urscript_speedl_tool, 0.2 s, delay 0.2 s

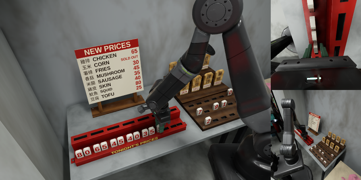R 80 663 560, 0 100 0, -33 1 94, 28. Base. Camera 685, -3 61 79, 100 5 0

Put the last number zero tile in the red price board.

speedl(in_tool([-0.011, -0.001, -0.102, 0.00, 0.00, 0.00]), a=5)
rq_move(190)
set_base([0.000, 0.000, 0.00])
